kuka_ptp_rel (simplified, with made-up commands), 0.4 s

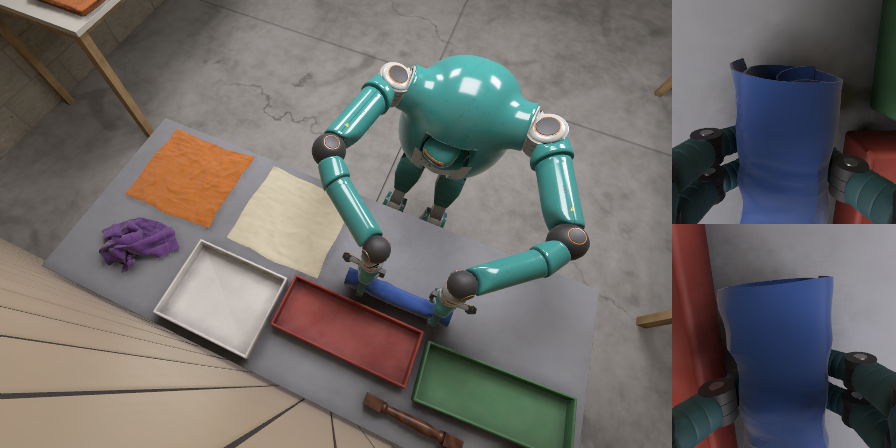R joints 111 42 -85 72 92 -78 -125, 616 -84 56, 10 0 -99, -99 0 -10, 34, tips 0 -26 145, 12 25 147, -12 25 147. L joints 103 48 -74 77 -95 83 50, 616 138 53, 11 0 -99, 99 -2 11, 34, tips 0 25 145, 12 -26 147, -12 -25 146. Torso joints 410. Base. Camera 922 -72 1116, -39 -15 -91, -40 92 2

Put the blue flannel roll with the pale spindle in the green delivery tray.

R: PTP_REL {A1 2.93, A2 0.77, A3 -0.41, A4 0.05, A5 2.43, A6 -1.65, A7 -0.40}
R: GRIP(19.7)
L: PTP_REL {A1 2.15, A2 0.74, A3 0.96, A4 0.13, A5 1.48, A6 2.49, A7 -0.23}
L: GRIP(19.5)
